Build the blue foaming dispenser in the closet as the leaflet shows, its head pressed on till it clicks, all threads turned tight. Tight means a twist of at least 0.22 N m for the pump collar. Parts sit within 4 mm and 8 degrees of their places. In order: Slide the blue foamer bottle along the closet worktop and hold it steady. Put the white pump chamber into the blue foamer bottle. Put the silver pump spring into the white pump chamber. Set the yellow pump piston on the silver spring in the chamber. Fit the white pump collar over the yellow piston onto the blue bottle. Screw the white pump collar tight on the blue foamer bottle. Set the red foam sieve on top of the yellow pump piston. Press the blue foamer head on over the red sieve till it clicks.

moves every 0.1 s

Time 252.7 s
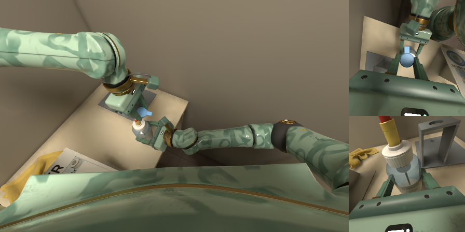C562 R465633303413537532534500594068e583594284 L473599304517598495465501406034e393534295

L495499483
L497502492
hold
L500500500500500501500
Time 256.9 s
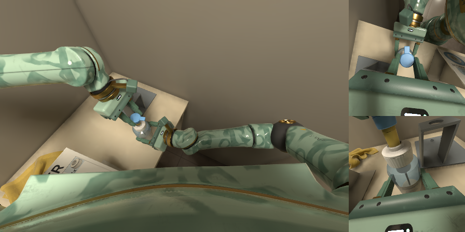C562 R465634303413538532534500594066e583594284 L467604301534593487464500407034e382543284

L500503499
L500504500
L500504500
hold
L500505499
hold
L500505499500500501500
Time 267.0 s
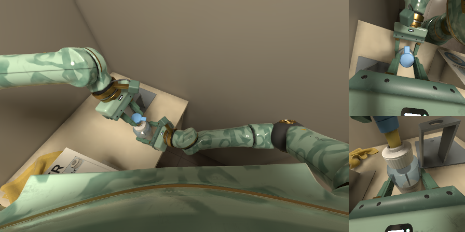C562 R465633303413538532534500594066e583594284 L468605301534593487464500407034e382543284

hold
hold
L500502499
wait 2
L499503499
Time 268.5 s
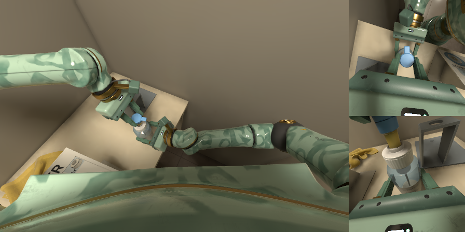C562 R465633303413538532534500594066e583594284 L468605301534593487464500407034e382543284

L500503499
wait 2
L499502499
hold
L500503499
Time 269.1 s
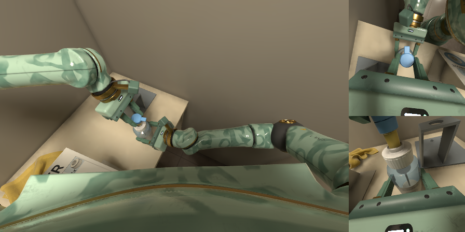C562 R465633303413538532534500594066e583594284 L468605301534593487464500407034e382543284

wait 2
L500502499
L499502499
hold
L499503499
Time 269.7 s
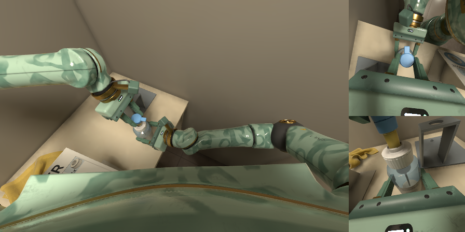C562 R465633303413538532534500594066e583594284 L468605301534593487464500407034e382543284

hold
hold
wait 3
L500502499
hold
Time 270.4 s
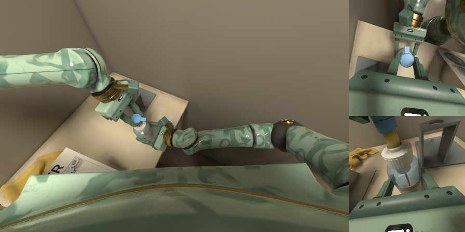C562 R465633303413538532534500594066e583594284 L468605301534593487464500407034e382543284

hold
L499503499
L498503499
L497502498
L497502499
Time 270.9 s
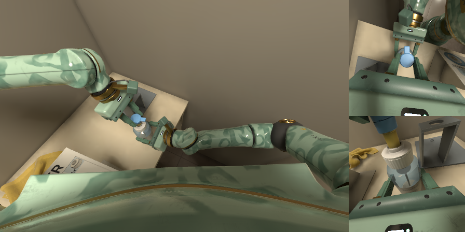C562 R465633303413538532534499594066e583594284 L468605301534593487464500407034e381543283

L497503500
hold
L498503501
L499503501
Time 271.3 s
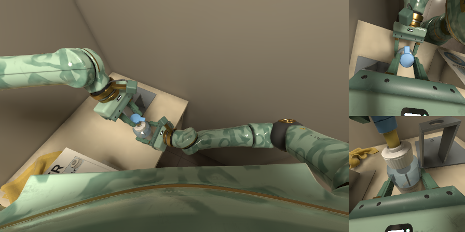C562 R465633303413538532534499594066e583594284 L467605301535593487464500407034e381543283

hold
L499503500500502501500
L499502501
L499502501500498501500
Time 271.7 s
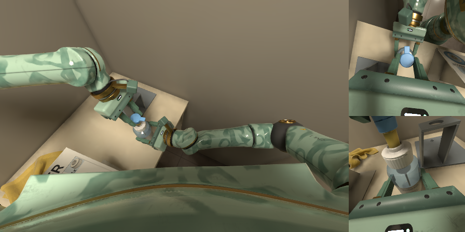C562 R465633303413538532534500594066e583594284 L467605301534593486462500407034e382543284

L499503500501496501500
L500503500
L499503500500501501500
L499502500500504501500
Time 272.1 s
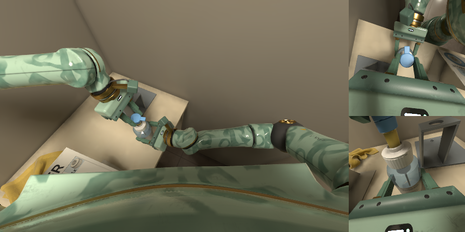C562 R465633303413538532534500594066e583594284 L468605301534593487465500406034e382543284

hold
hold
L499505500500499501500
L500507500500498501500
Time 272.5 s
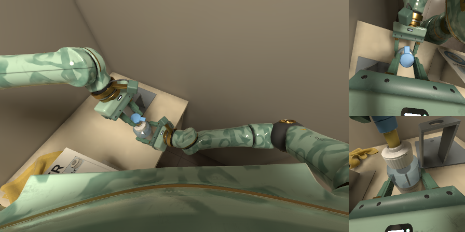C562 R465633303413538532534500594066e583594284 L468605301534593486463500407034e382543284

L499510500
L499512500
L498513500
L498512500
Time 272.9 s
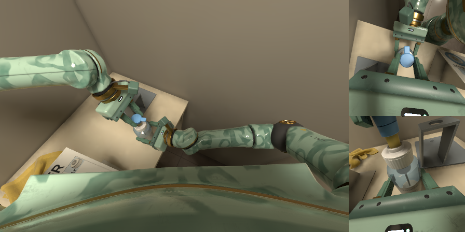C562 R465633304413537532534500594066e583594284 L468606301534593487464500407034e382544284

L498513500
L498514500
hold
L498514500
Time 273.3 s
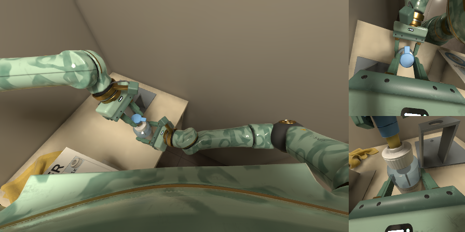C562 R465633304413537532534500594066e583595284 L468606301535593487464500407034e382544284

hold
hold
L498509500
L498503500
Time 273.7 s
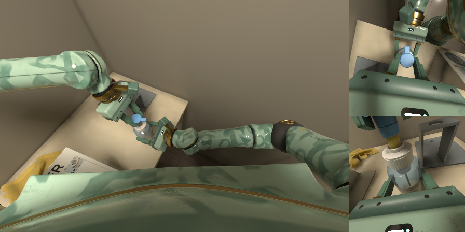C562 R465633303413537532534500594065e583594284 L468607301535593487464500407034e382545284

L498499500
L498494500
L499493500
L500496500
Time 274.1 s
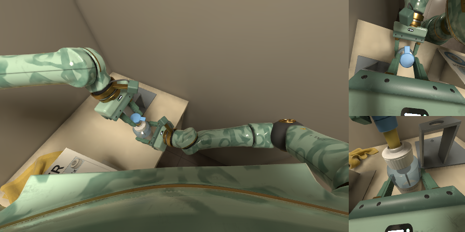C562 R465633303413538532534500594066e583594284 L468605301534593487464500407034e382543284

hold
hold
L499497500500501500500
L499495500
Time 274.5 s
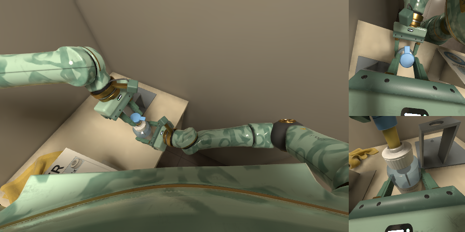C562 R465633303413538532534500594066e583594284 L468604301534593486463500407034e382543284

L499495500500501500500
hold
hold
L500501500
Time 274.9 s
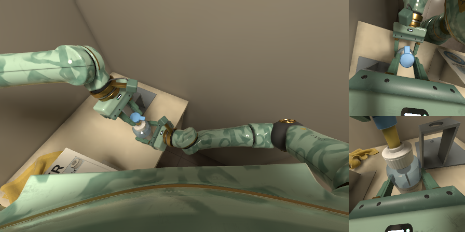C562 R465633303413537532534500594068e583594284 L468604301534593486462500407034e382543284

L500504500
L499504500
L499504500
hold
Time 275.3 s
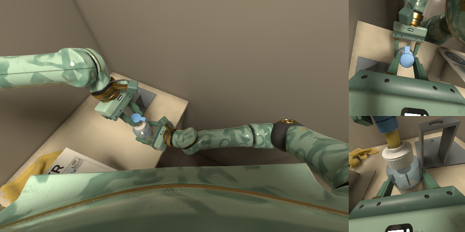C562 R465633303413538532534500594068e583594284 L468606301534593486462500407034e382544284

hold
hold
hold
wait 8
R500499500500500500522 L500500499500500500516
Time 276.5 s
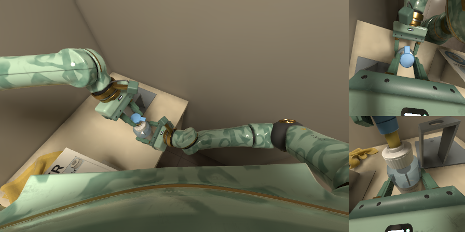C562 R465633303413538532534500594066e583594284 L468606301534593486462500407034e382544284

hold
hold
L500500500
R500500499
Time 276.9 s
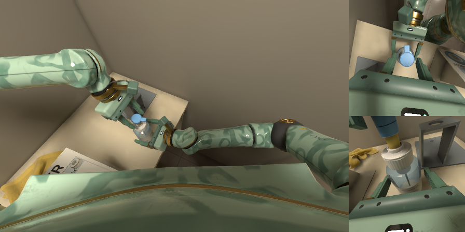C562 R465633303413538532534500594088e583594284 L467606301534593486462500407050e382544284

R507497497 L500492500
R517492493 L500481499
R523487491 L503474498
R523483491500500501500 L506471497
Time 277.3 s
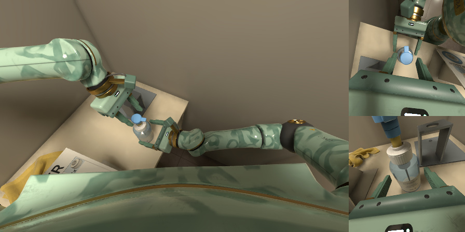C562 R472630301413538532534500594088e589592283 L468599301534593486463500407050e382540284

R521480492 L507470496
R520478493 L508470496
R519479493 L508473496
R517481493 L506476496
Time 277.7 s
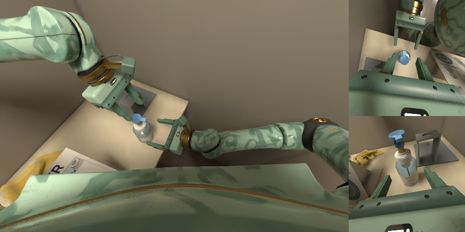C562 R481621298413537532534500594088e599587282 L471586300534593486463500407050e383533286

R512487495e512489501 L504484498
L501494499
L500499500
hold
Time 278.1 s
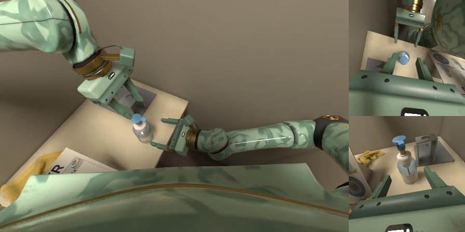C562 R484618297413537532534500594088e603584282 L472582299534593486462500407050e384530286

hold
hold
hold
hold
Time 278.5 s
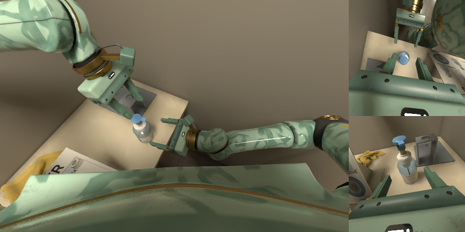C562 R484618297413537532534500594088e602584282 L472582299534593486462500407050e384530286

hold
hold
hold
hold
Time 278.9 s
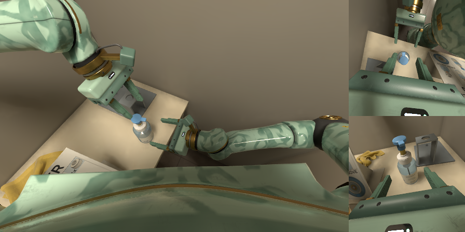C562 R484618297413537532534500594088e602584282 L472582299534593486462500407050e384530286

done
